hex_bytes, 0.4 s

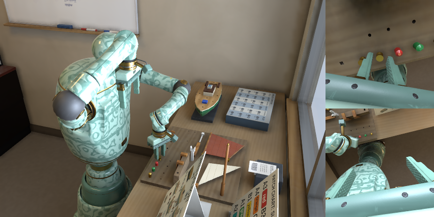R -127 522 985, 0 100 0, -33 0 -95, 110. L -22 914 1131, 0 100 0, -76 0 -65, 30. Base. Camera 1800, 0 50 87, 100 1 0

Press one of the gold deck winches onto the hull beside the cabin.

8008008008008008000007FC8058AA800800800BAB800800800
